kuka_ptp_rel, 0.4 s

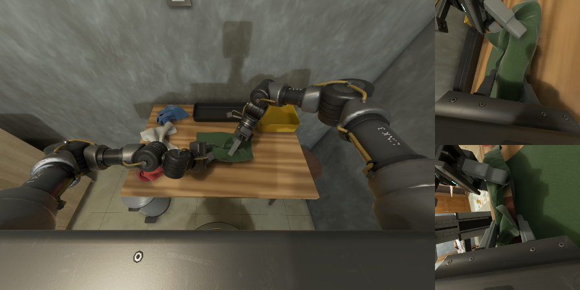R joints 82 15 -106 69 -64 51 71, 467 -56 60, -61 51 -61, 71 -1 -71, 40. L joints 55 33 -90 126 -20 -61 22, 468 25 55, 60 -51 -61, -71 0 -70, 48. Torso joints 716. Base. Head 0 55. Camera 122 0 601, 57 0 -82, 0 -100 0

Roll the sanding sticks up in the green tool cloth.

R: PTP_REL {A1 0.01, A2 0.08, A3 0.16, A4 0.15, A5 -0.03, A6 -0.29, A7 0.28}
R: GRIP(30.8)
L: PTP_REL {A1 -0.01, A2 -0.06, A3 0.00, A4 -0.11, A5 -0.03, A6 0.04, A7 0.02}
L: GRIP(39.6)
